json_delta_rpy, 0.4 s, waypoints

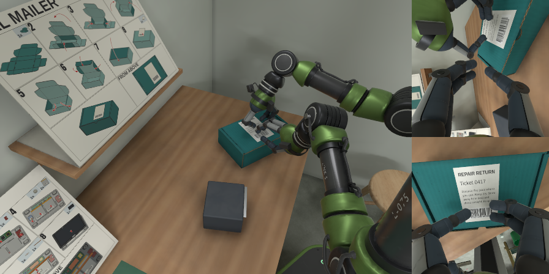R 543 -18 98, 5 -5 -100, -6 -100 5, 29, tips 0 -24 129, 12 23 131, -12 22 131. L 458 49 155, 88 4 -47, -47 -2 -88, 14, tips 0 17 145, 12 -15 146, -12 -15 147. Camera 62 541 740, 59 -41 -70, -58 -82 -1

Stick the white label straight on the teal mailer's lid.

{"right": {"position": {"x": -30.0, "y": 0.9, "z": -23.5}, "rotation": {"roll": -0.1, "pitch": 0.2, "yaw": -1.0}, "grip": 0.24, "thumb": {"thumb_x": 0.0, "thumb_y": -0.7, "thumb_z": 0.4}, "index": {"index_x": 0.0, "index_y": 0.3, "index_z": 0.1}, "middle": {"middle_x": 0.0, "middle_y": 0.3, "middle_z": 0.1}}, "left": {"position": {"x": 1.1, "y": 0.0, "z": -0.6}, "rotation": {"roll": 0.0, "pitch": 0.1, "yaw": 0.0}, "thumb": {"thumb_x": 0.0, "thumb_y": -0.3, "thumb_z": -0.6}, "index": {"index_x": 0.0, "index_y": -0.1, "index_z": 0.0}, "middle": {"middle_x": 0.0, "middle_y": -0.1, "middle_z": 0.0}}}
